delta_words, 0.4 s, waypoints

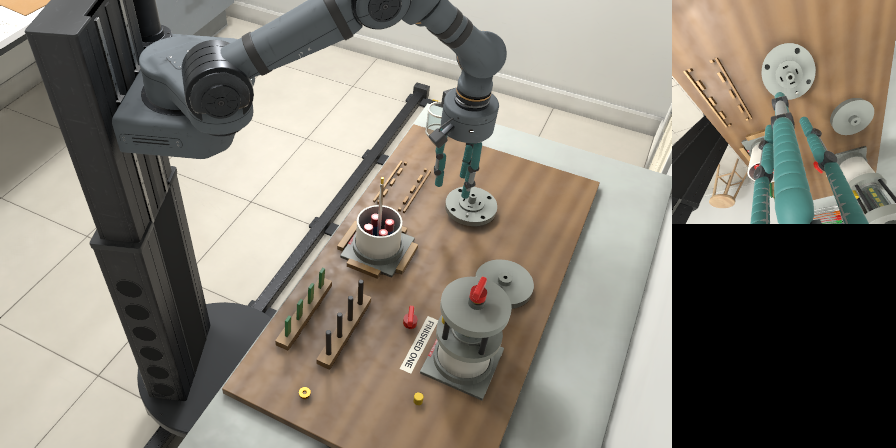R 245 943 1034, -2 100 0, 100 2 -7, 53. Base. Camera 1070, 0 72 70, 100 0 0

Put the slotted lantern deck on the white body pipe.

R right 44 down 32 away 24 ccw 6 tipright 1 close 25 B500500500
